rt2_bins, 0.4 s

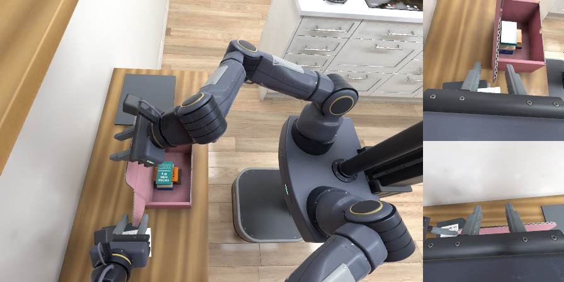R 676 33 1182, 82 0 -57, 0 -100 0, 40. L 660 173 1028, -1 -71 -71, -100 0 0, 40. Base. Camera 502 222 1614, -7 -43 -90, -100 1 7

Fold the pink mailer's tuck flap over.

0 129 128 125 128 128 128 163 128 120 120 128 128 128 254 128 128 128
